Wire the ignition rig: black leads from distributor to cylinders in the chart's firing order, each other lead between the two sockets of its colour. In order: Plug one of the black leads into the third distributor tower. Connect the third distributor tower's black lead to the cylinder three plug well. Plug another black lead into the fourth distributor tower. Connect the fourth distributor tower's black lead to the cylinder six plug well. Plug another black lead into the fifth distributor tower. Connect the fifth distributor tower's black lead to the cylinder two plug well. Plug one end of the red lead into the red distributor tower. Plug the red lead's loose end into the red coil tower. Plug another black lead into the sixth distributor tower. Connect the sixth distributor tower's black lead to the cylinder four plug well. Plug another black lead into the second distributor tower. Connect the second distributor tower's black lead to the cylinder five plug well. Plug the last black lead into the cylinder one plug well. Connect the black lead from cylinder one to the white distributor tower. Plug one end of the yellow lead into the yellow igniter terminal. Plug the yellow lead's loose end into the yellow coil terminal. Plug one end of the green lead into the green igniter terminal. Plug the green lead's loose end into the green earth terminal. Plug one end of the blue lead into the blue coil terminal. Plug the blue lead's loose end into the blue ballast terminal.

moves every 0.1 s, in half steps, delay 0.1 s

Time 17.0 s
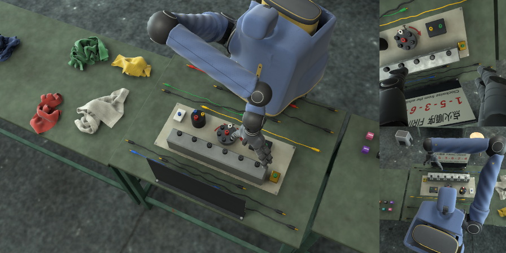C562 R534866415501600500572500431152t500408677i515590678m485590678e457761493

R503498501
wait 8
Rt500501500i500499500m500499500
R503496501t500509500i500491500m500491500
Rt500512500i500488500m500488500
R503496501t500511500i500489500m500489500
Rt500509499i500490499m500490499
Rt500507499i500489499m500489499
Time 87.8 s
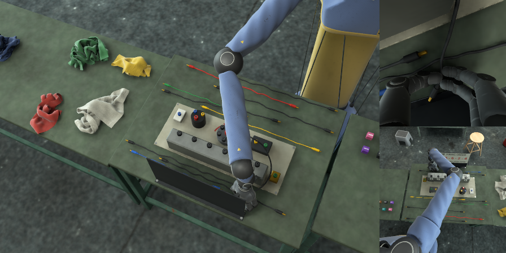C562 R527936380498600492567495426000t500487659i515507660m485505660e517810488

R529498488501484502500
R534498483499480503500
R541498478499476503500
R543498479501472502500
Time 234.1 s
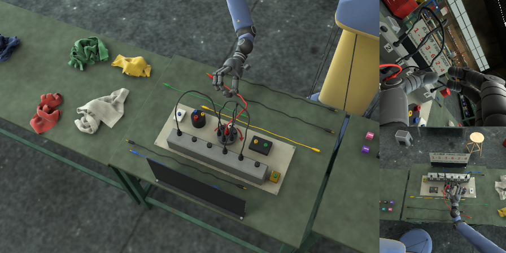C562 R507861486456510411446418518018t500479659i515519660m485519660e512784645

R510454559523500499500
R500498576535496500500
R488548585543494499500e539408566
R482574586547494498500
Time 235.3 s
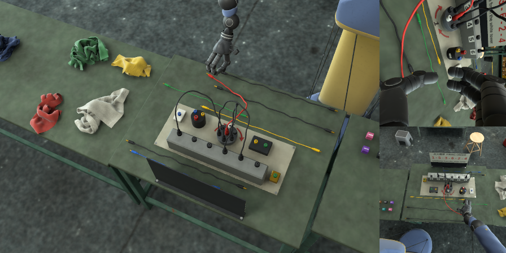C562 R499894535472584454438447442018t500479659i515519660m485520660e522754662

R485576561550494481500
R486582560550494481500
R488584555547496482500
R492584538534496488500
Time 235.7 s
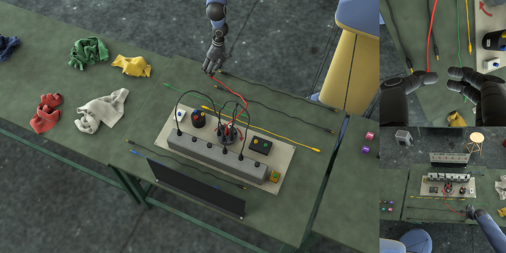C562 R495913550487598486436480425018t500479659i515519660m485520660e515769651

R499582522523498492500
R502566510
R504548500504500500500
R504524498
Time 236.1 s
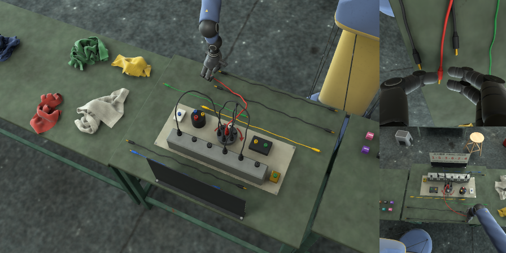C562 R494929555492600499437495423018t500479659i515519660m485520660e512781644

R504506498
hold
hold
hold
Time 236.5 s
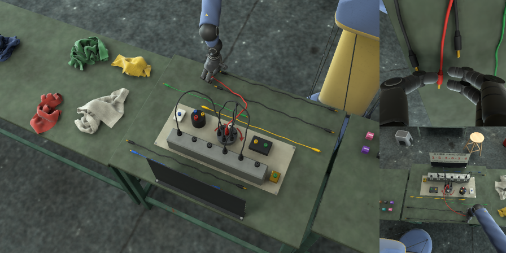C562 R494931555492600500437495423018t500479659i515519660m485520660e511782643

R503502503500502500500
R504504505501504502500
R502506506501506502500
R501506506501506502500
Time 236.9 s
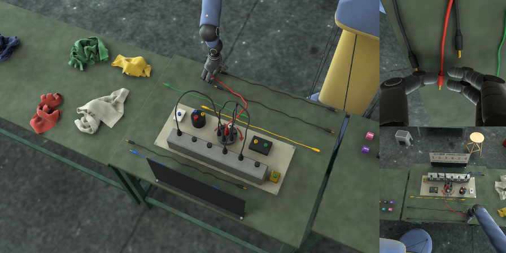C562 R494933555491600501435495425018t500479659i515519660m485520660e511783643

R500506504500504500500
R498504505
R498504505
R497504503
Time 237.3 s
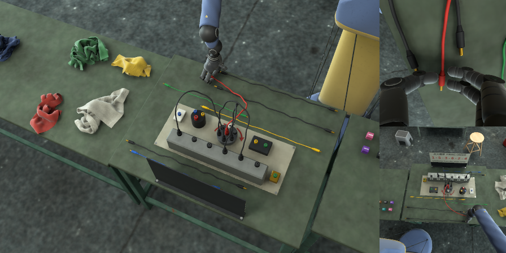C562 R493935557492600501433495426018t500479659i515519660m485520660e511783643

R497504503
R497504503
R497504503
R498504505
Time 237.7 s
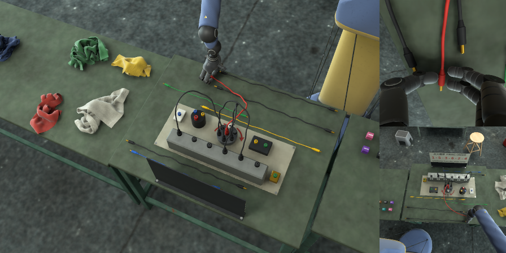C562 R492936557492600501433495426018t500479658i515519660m485520660e511784643

R503496501
hold
hold
hold
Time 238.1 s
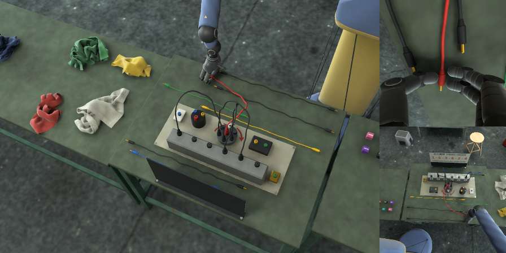C562 R492936557492600501433495426017t500479658i515519660m485520660e511784643

hold
hold
hold
R503498501
R503500501
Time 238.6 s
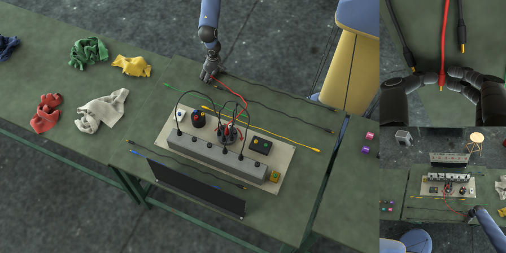C562 R492936557491600501433495426018t500479658i515519660m485520660e511784643

hold
hold
Rt500504500i500495500m500495500
R503498501
R503496501t500504500i500495500
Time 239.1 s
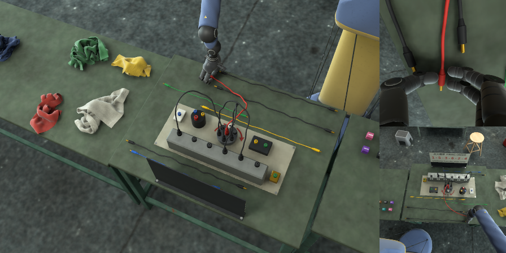C562 R492936557492600501433495426014t500481658i515517660m485518660e511784643

Rt500498500i500495500m500495500
Ri500495500m500501500
Rt500501499i500499499m500499499
Rt500506497i500499498m500498498
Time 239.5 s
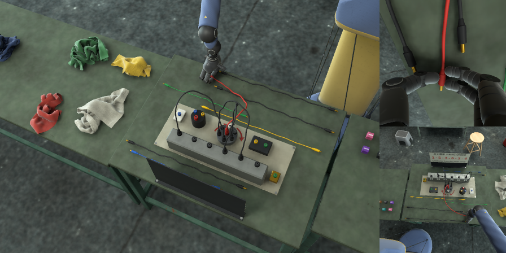C562 R492936557491600501433495426011t500480658i515512660m485515660e511784643

Rt500508497i500498498m500495498
Rt500505498i500498499m500496499
Rt500504498i500496498m500496498
R502494499t500505498i500495498m500495498
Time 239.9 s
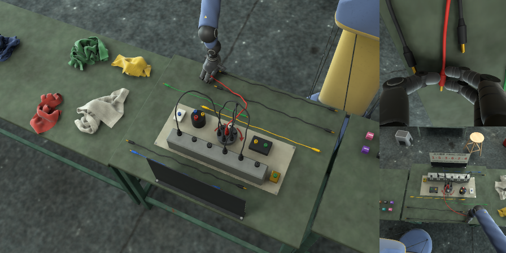C562 R492936557491600501433495426008t500484657i515513660m485514660e511784643

R503476501t500506498m500494498
R502456499497500499500i500495498
R501434493493500494500t500506497i500494497
R499418487489500489500t500507497m500494497
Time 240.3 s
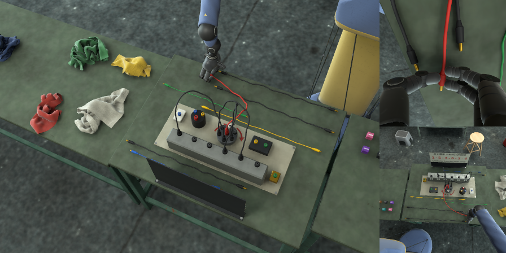C562 R492930557492600499433494426007t500484658i515513660m485514660e512778646

R490410472480500478500t500507496i500493497m500493497
R483410455471498467500t500508496m500492496
R477416447467498462500i500492496
R476424443465498463500
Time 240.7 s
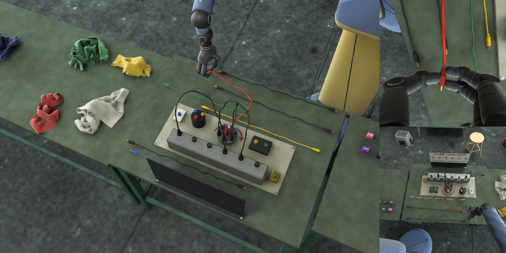C562 R490911549510598483433494426007t500484658i515513660m485514660e515768651

R478430442465500463500
R478432442464500461500
R478436442464498461500
R478442438462498462500
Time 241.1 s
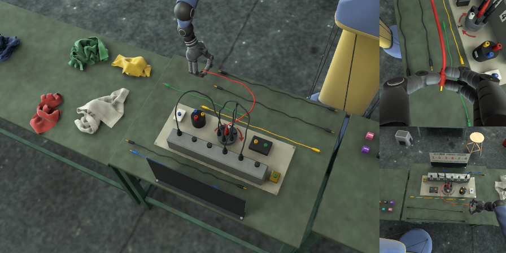C562 R485896536537584459432494427006t500484658i515512660m485514660e514771649

R478448433462500462500
R477452430464500461500
R476462423465500463500
R475472415463500464500e472590408
